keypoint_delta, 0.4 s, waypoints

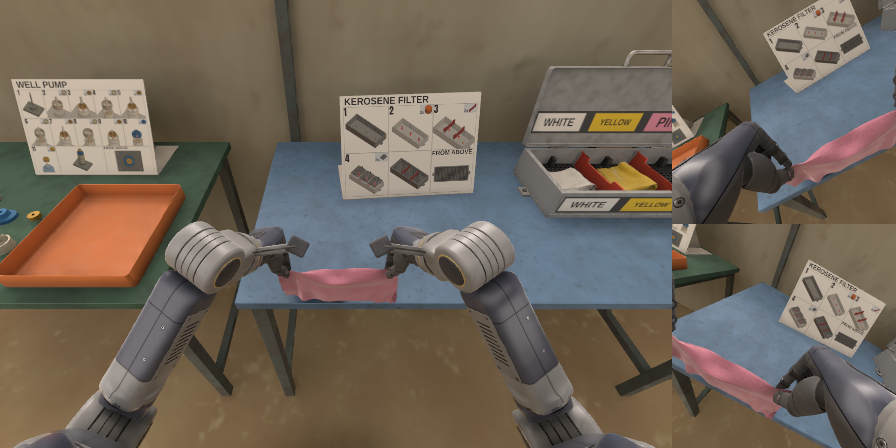R 106 477 350, -21 98 5, -1 -5 100, 0, tips 15 38 125, 17 52 126, 6 45 63, -10 43 56, -22 42 51. L -98 477 351, 21 98 5, 0 6 -100, 0, tips 14 -38 125, 16 -52 126, 6 -45 63, -10 -43 56, -22 -42 51. Base. Head 0 45. Camera 616, 0 71 70, 100 0 0

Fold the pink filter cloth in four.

R500523470501501505501500505t503528488i505474487m500500500r500500500l500500500 L500523471500501501500500501t503474489i506526487m500500501r499500500l500500500 B500500500
